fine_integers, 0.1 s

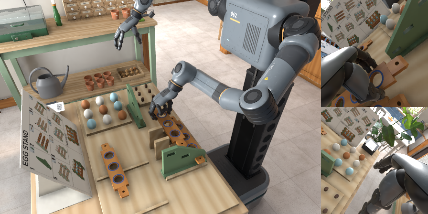R 470 -416 288, 0 0 -100, 100 0 0, 96, tips 17 -13 122, 29 106 123, 6 107 125, -18 107 121. L 479 -44 109, -1 6 -100, -100 6 1, 50, tips 16 -14 124, 27 -80 125, 6 -80 125, -14 -43 56. Base. Camera 840 681 812, -34 -69 -63, -89 45 -2
47022,-41551,28818,-22208,-22211,2,9600,1683,-1270,12193,2906,10596,12349,560,10700,12461,-1797,10679,12108,47927,-4364,10913,-21256,22602,796,4992,1642,-1395,12363,2659,-8034,12484,560,-8040,12463,-1354,-4257,5604,0,0,0

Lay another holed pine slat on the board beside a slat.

47013,-41530,28829,-22211,-22214,4,9600,1682,-1267,12195,2905,10593,12350,560,10697,12462,-1797,10676,12109,48381,-3845,10297,-21320,22667,528,3471,1941,-4486,11666,2559,-6434,12281,560,-6456,12060,-1344,-4261,5597,1,0,0
